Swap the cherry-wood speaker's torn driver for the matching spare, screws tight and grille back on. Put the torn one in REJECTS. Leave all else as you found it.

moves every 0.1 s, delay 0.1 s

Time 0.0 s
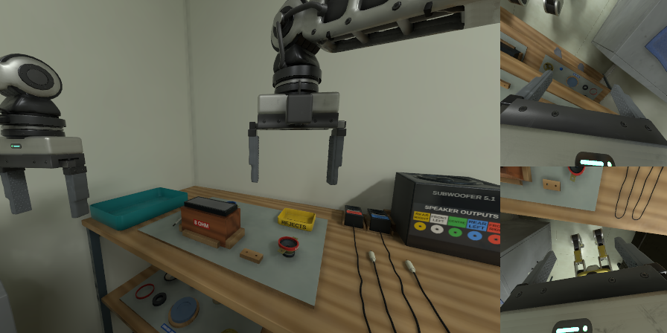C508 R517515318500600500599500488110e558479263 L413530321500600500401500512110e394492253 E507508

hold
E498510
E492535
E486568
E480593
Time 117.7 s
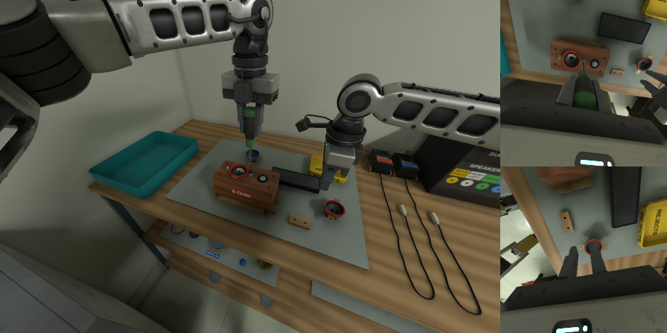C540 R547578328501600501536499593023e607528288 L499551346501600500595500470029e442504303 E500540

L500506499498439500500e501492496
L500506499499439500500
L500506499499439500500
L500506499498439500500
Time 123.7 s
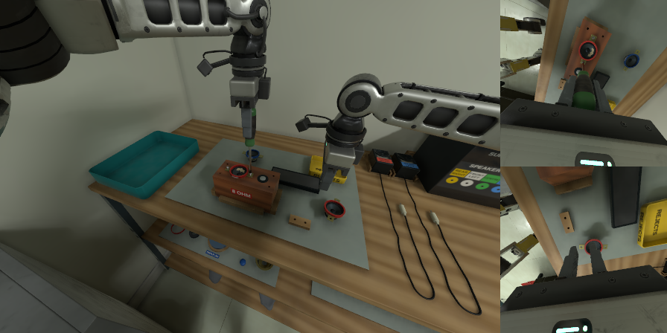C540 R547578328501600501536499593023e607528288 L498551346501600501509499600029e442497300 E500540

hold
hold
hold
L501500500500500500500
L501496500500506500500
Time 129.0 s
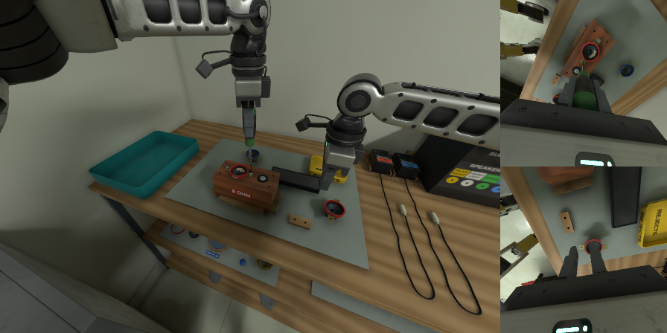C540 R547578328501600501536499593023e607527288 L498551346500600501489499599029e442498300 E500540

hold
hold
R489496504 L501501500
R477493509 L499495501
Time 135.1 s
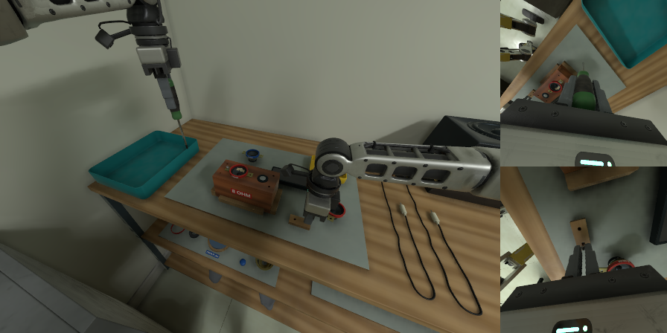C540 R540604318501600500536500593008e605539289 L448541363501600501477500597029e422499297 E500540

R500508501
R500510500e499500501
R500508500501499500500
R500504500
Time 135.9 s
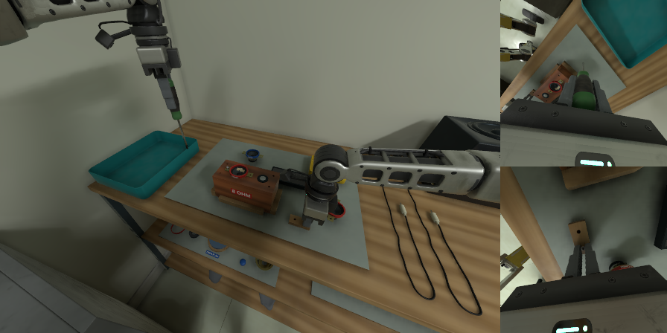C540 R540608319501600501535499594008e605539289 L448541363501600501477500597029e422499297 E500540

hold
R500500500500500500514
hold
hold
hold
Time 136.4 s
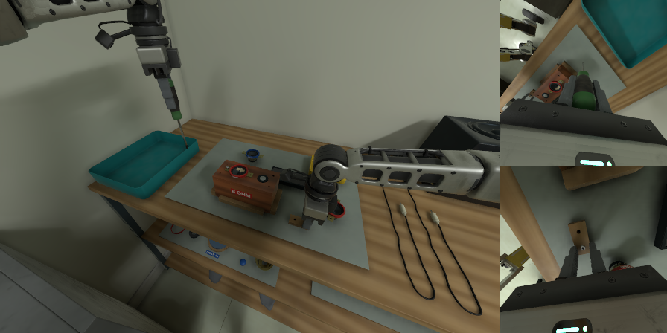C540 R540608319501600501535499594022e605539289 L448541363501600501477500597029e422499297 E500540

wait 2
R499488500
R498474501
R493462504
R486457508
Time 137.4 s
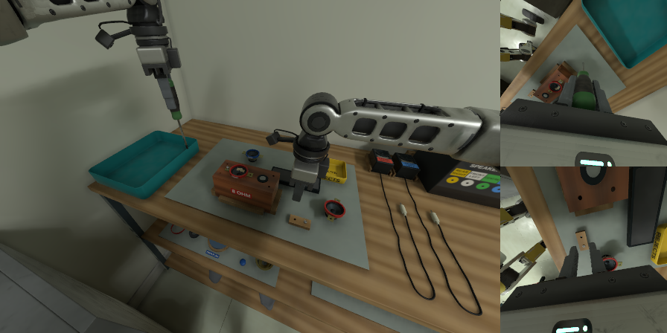C540 R528583325501600501535499594022e597530296 L448541363501600501477500597029e422499297 E500540

R459481525
R457486526
R456490526500501500500
R455493526
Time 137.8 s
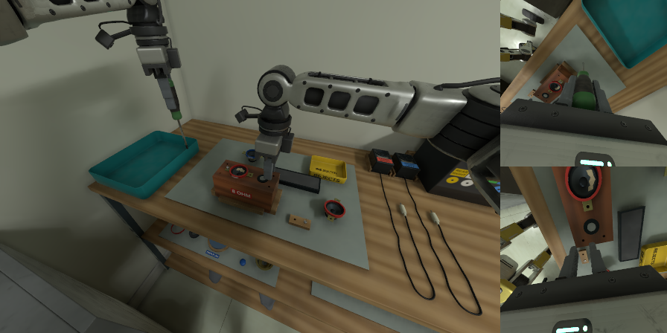C540 R510575336501600500535500594022e577525305 L448541363501600501477500597029e422499297 E500540

R455497526
R456501526
R459508525
R464513523
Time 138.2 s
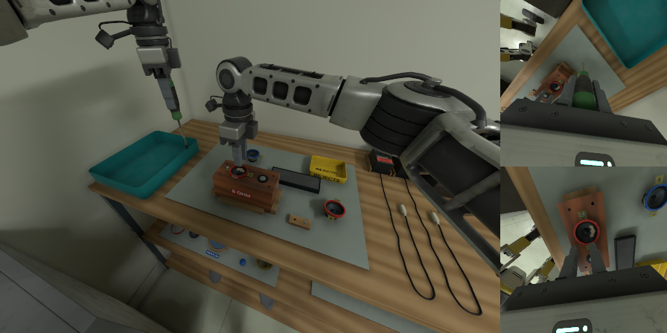C540 R493574346501600500536500593022e553525308 L448541363501600501477500597029e422499297 E500540

R476516516
R488515508
R497510504
R500504502
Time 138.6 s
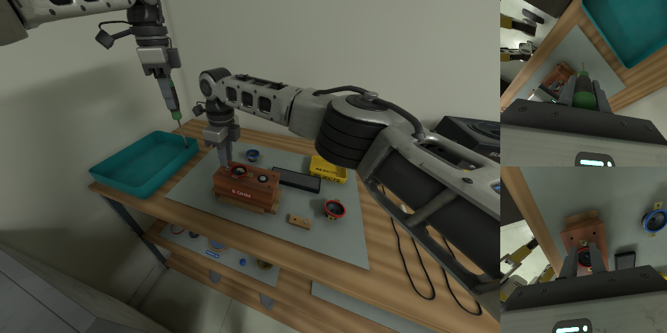C540 R481580353501600500536500593022e535528305 L448541363501600501477500597029e422499297 E500540

hold
hold
hold
R500506500
R499511501500500501500
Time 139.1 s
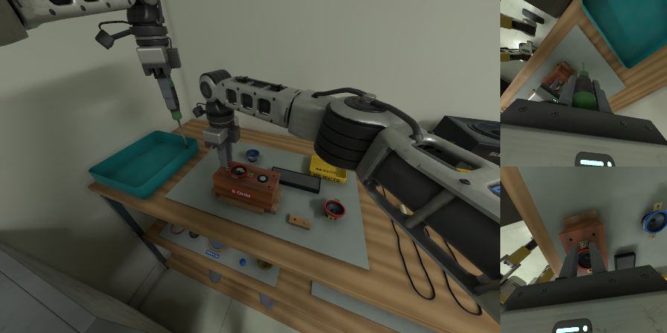C540 R481581353501600500536499593022e535529305 L448541363501600501477500597029e422499297 E500540

R499513501
R500511500e501502500
R500506500
hold
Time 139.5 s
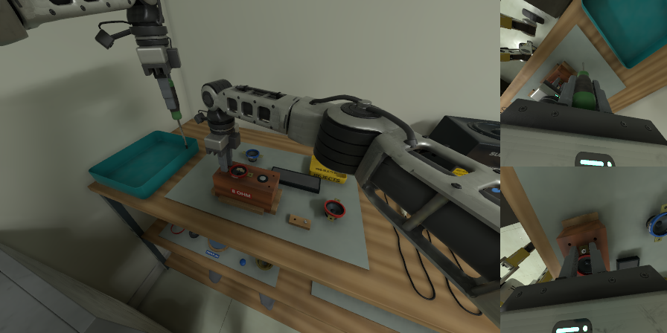C540 R481586353500600500536500593022e535531305 L448541363501600500477500597029e422499297 E500540

hold
R500500500500500500478
hold
hold
R501500500
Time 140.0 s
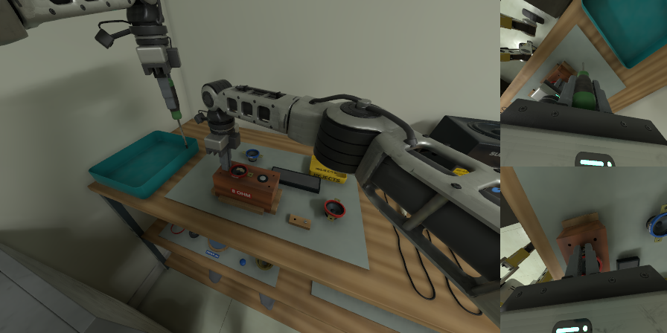C540 R481586353500600500536500593008e535531305 L448541363501600501477500597029e422499297 E500540

R501499500
R501496500
R501493500
R500493500
hold
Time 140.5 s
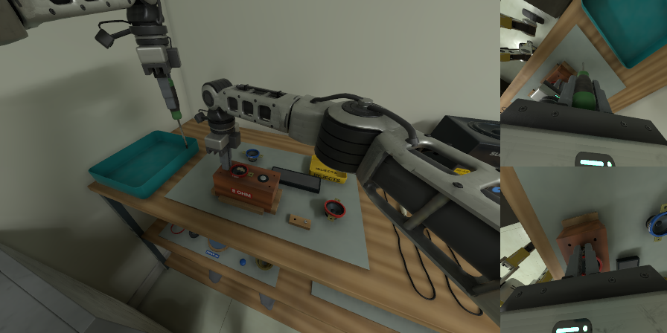C540 R481585353500600500536500593008e536530305 L448541363501600500477500597029e422499297 E500540

hold
R500500500
hold
hold
R504490497
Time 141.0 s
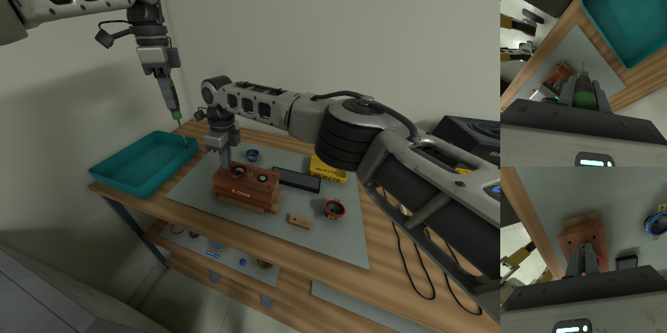C540 R481584353500600500536500593008e535530305 L448541363501600501477500597029e422499297 E500540

R509480494
R520477488
R531480481
R538486476
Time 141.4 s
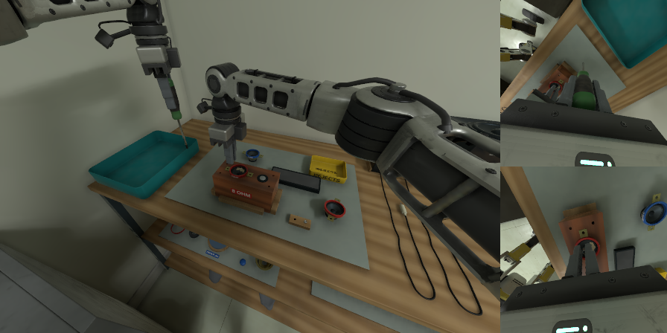C540 R486577350500600501536499593008e543526307 L448541363501600501477500597029e422499297 E500540

R540493474e553493499
R541500474
R542505474
R541511474
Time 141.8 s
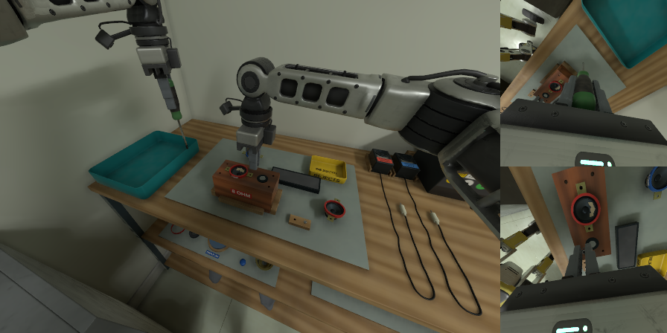C540 R505574339500600501536499593008e567524307 L448541363501600501477500597029e422499297 E500540

R540515474
R538521476
R535526478
R530532481500500499500e529512485
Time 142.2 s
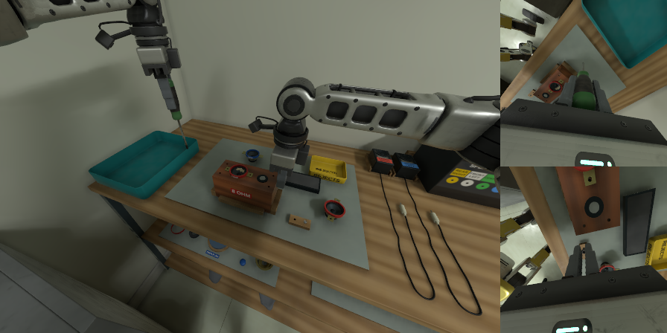C540 R522581328500600501536499593008e587528301 L448541363501600501477500597029e422499297 E500540

R524537484
R517539489
R510536494
R504528497
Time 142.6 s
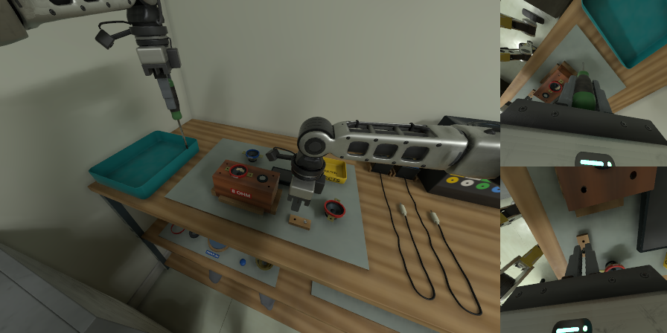C540 R531597322501600501536499593008e597534295 L448541363501600501477500597029e422499297 E500540

R501519499
R500510500
hold
hold
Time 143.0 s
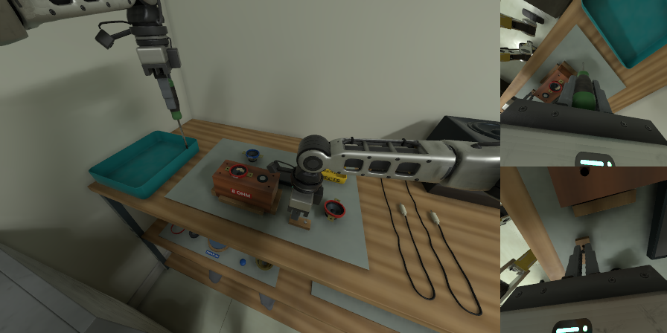C540 R532604322501600501536499593008e598539295 L448541363501600501477500597029e422499297 E500540

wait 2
R500504500
R500508500
R500509500
R500508500
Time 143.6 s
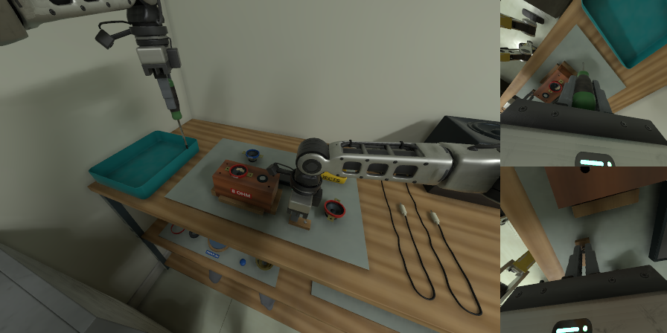C540 R532606322501600501536499593008e598540295 L448541363501600501477500597029e422499297 E500540

R500505500
hold
hold
R500500500500500500514
hold
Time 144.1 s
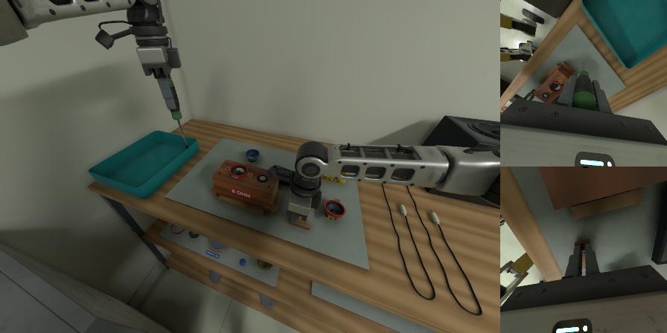C540 R532608322501600501536499593008e597541295 L448541363501600501477500597029e422499297 E500540

hold
hold
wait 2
R500489500
R499477501
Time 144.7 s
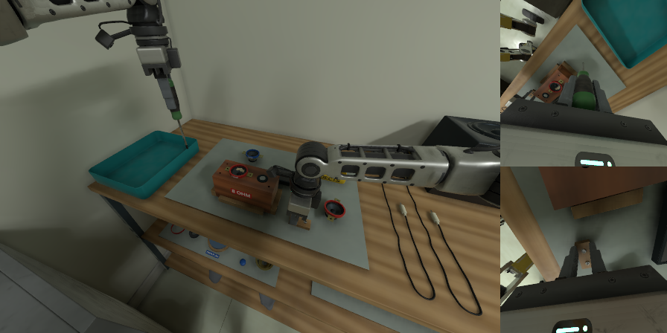C540 R532608322501600501536499593022e597541295 L448541363501600501477500597029e422499297 E500540

R495465503e496481504
R491458506e492477507
R484458511
R478461515499500500540
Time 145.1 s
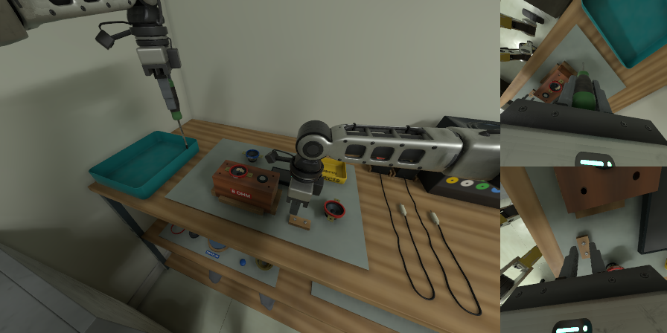C540 R530594323501600501536499593022e596534296 L448541363501600501477500597029e422499297 E500540

R472467519500500500540
R467473522500500500540
R463479525500500500521
R462485527
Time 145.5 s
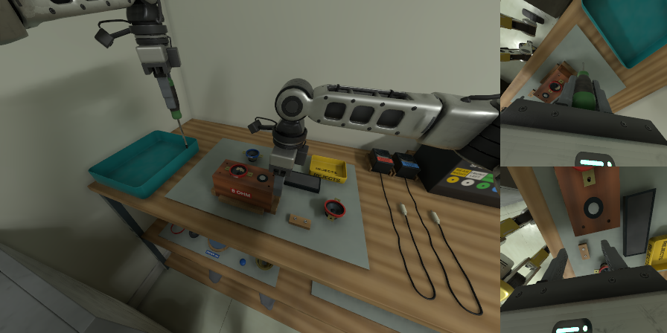C540 R518579331501600501536499593064e584527302 L448540363501600501477500597029e422499297 E500540

R461491527
R461496527e452494508
R463503526
R468509523
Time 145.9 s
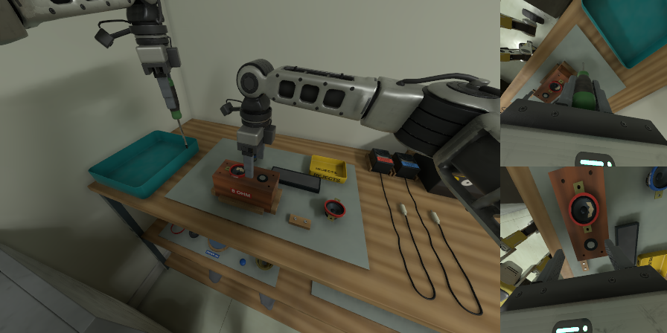C540 R503574341501600500536500593076e563524307 L448541363501600501477500597029e422499297 E500540

R479514515
R491514508
R498509503
R500504501
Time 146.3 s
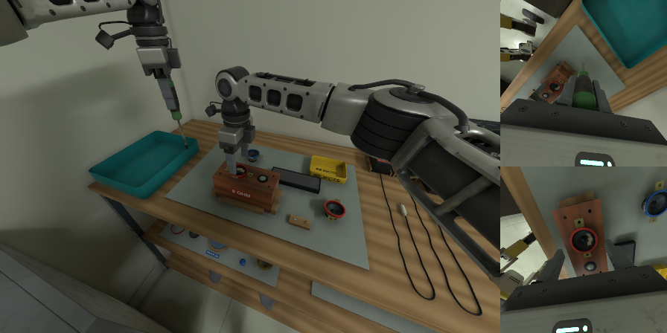C540 R491579349501600500536500593076e550527308 L448541363501600501477500597029e422499297 E500540

hold
hold
hold
R500507500
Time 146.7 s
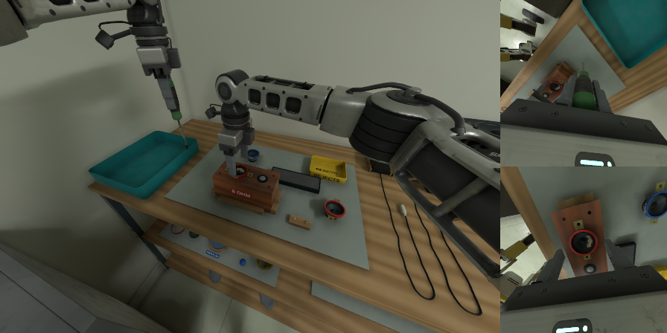C540 R491580349501600501536499593076e550528308 L448541363501600501477500597029e422499297 E500540

R499514500
R499516500499500500500
R499514500
R500508500
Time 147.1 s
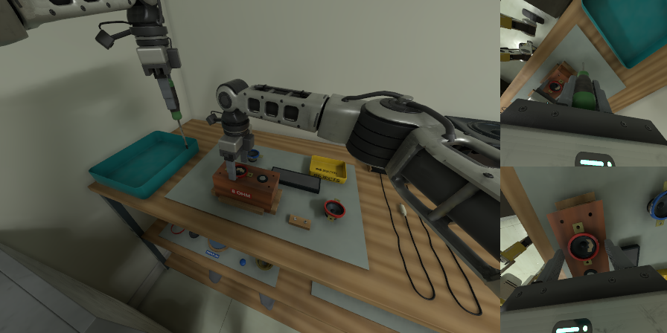C540 R491586350501600500536500593076e549530308 L448541363501600501477500597029e422499297 E500540

R500502500
hold
R500500500500500500494
hold
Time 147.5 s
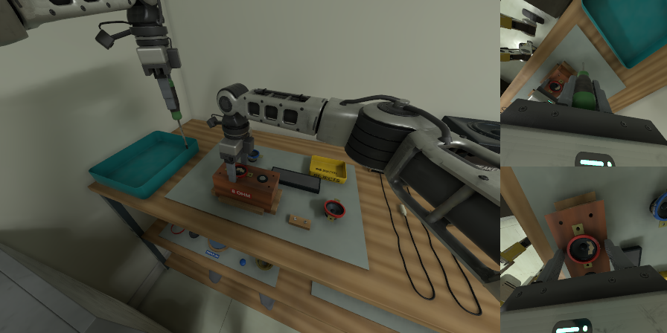C540 R491587350500600500536500593074e549531308 L448541363501600501477500597029e422499297 E500540

R500500500500500500494
hold
R500500500500500500494
hold
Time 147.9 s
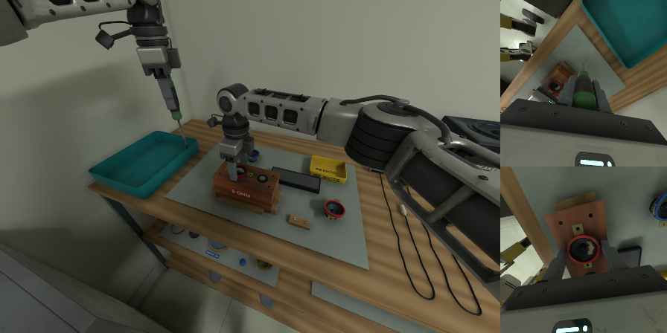C540 R491587350500600500536500593058e549531308 L448541363501600501477500597029e422499297 E500540

R500500500500500500494
hold
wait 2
R500489500
R501477500
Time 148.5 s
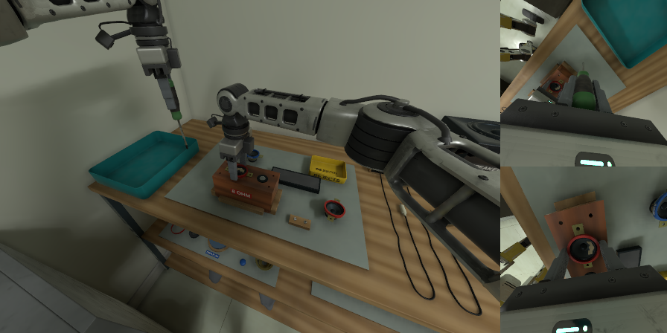C540 R491587350500600500536500593058e549531308 L448541363501600501477500597029e422499297 E500540

R507470502
R517471504
R531476509e523484499
R542483513
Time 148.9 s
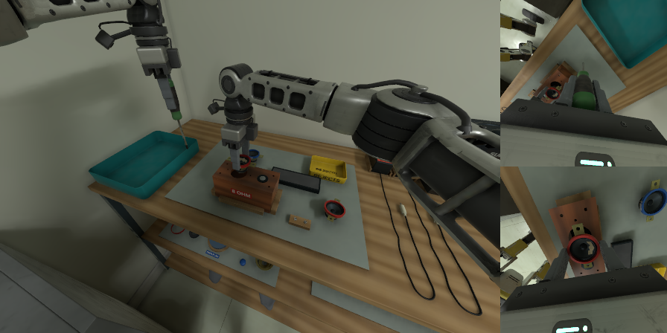C540 R494576350500600500536500593058e552526308 L448541363501600501477500597029e422499297 E500540

R548490515
R549495515
R550498515
R550500515
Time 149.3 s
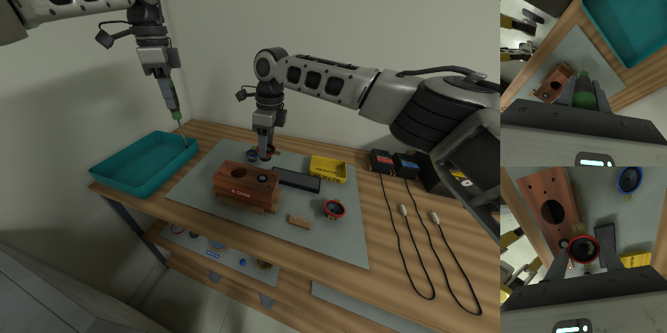C540 R514571357500600500536500593058e565523307 L448541363501600501477500597029e422499297 E500540

R550502515e526500493
R550504515e524499492
R550505515501500500500
R549508515
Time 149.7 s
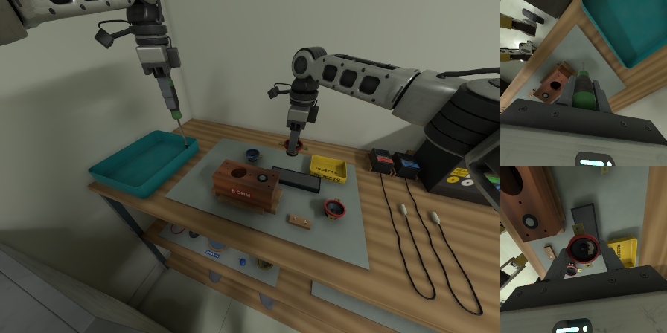C540 R533571362500600500536500593058e577523305 L448541363501600501477500597029e422499297 E500540

R548511514
R547513514500499499500
R546518514
R543523513
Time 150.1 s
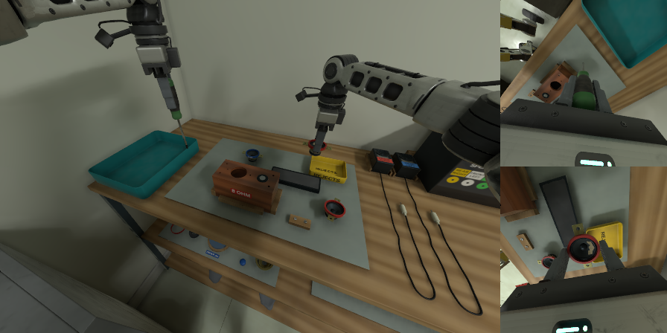C540 R557576370500600500535500594058e583527303 L448541363501600501477500597029e422499297 E500540

R536529511
R526533508
R514528504
R505520502
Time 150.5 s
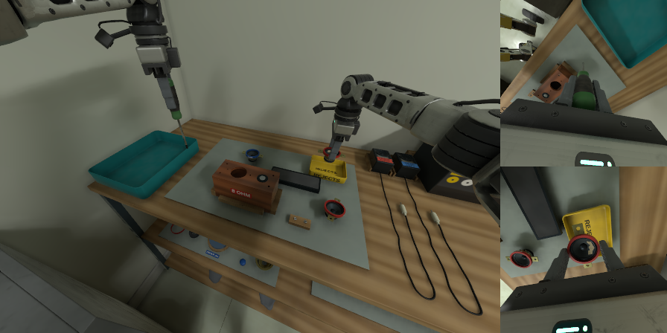C540 R573589375500600500535500594058e583533303 L448541363501600501477500597029e422499297 E500540

R501510501
hold
hold
hold
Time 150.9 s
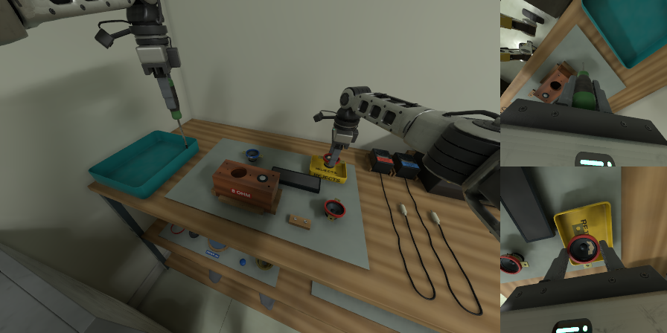C540 R574594375501600500535499594058e582536303 L448541363501600501477500597029e422499297 E500540

hold
R501506503
R502514505500500501500
R501517505
R501514504
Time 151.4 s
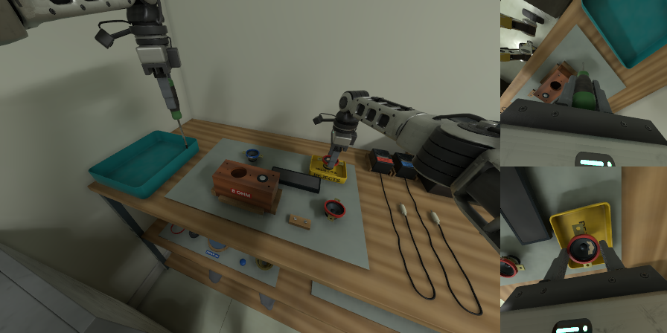C540 R575597376500600500535500594058e579538304 L448541363501600501477500597029e422499297 E500540

R500510502
R500506500
R500503500
R501500500500501500500
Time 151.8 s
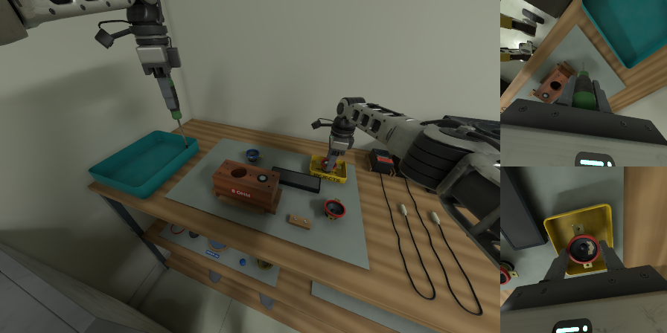C540 R575602377500600500535500594058e575540305 L448541363501600501477500597029e422499297 E500540

hold
hold
R500500500500500500518
hold
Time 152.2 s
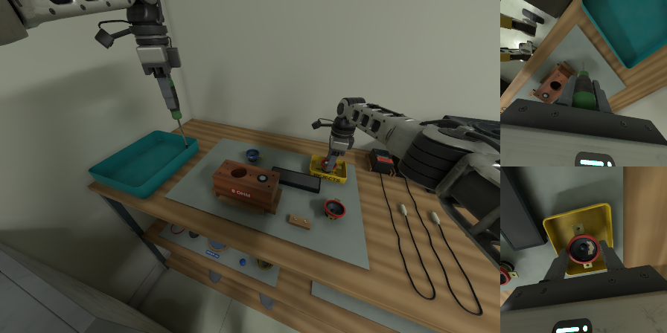C540 R575602377500600500536500593058e575540305 L448541363501600501477500597029e422499297 E500540

hold
hold
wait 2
R500490499
R499480497500499500500
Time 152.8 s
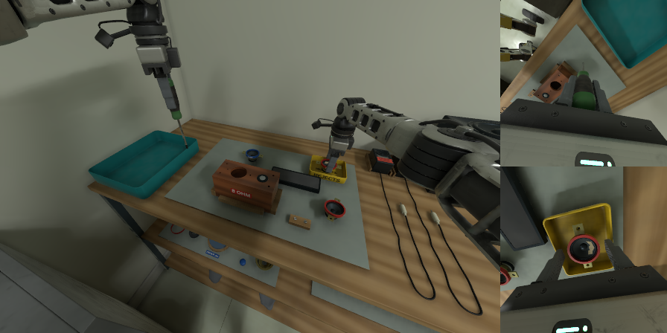C540 R575602377500600500536500593076e575540305 L448541363501600501477500597029e422499297 E500540

R498477490500494500500e528485491
R495481482500489500500e536486487
R494486474500484500500e539491483
R491491466500477500500e540493479
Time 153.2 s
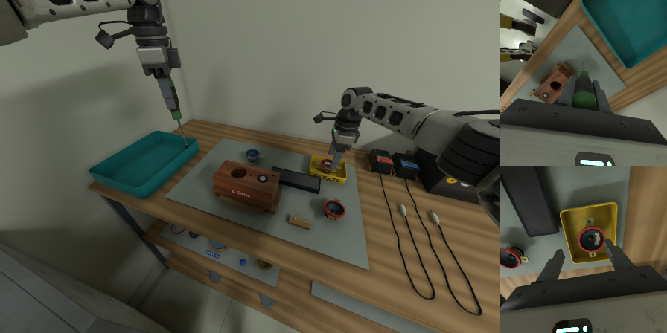C540 R573593372500600501525499597076e586535302 L448541363501600501477500597029e422499297 E500540

R489494461500471501500
R489497461499468501500
R490498464500467500500
R490500464500467500500
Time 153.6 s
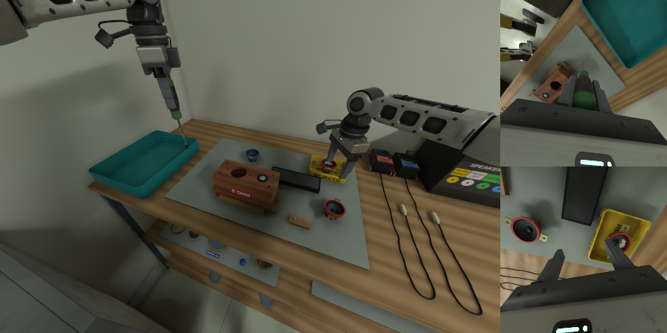C540 R569591356500600501482499598076e602533292 L448541363501600500477500597029e422499297 E500540

R489501464499467500500
R489502463499468500500
R489503461500469500500e516498483
R490506460500471500500
